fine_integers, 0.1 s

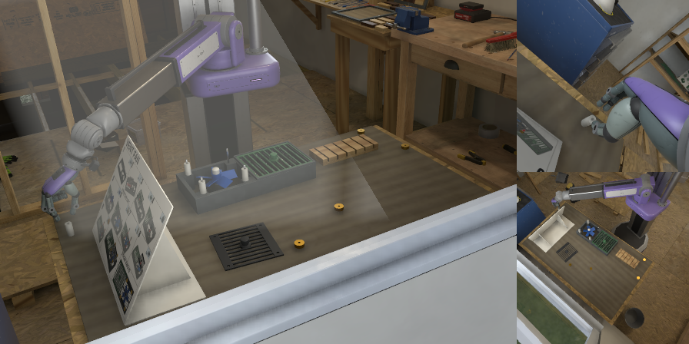R 659 -589 83, 0 0 -100, 26 -97 0, 28, tips 15 26 122, 24 69 123, 6 69 123, -8 32 78, -18 32 70. Base. Camera 2050 -363 870, -85 20 -48, 27 96 -7
65916,-58873,8281,31132,4072,-66,2809,1467,2615,12192,2374,6921,12271,608,6926,12287,-848,3161,7831,-1823,3243,7004,0,0,0

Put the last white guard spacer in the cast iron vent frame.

65904,-58856,8070,31129,4069,-51,2861,1482,2679,12192,2376,6968,12297,604,6980,12285,-847,3153,7804,-1809,3260,7048,0,0,0
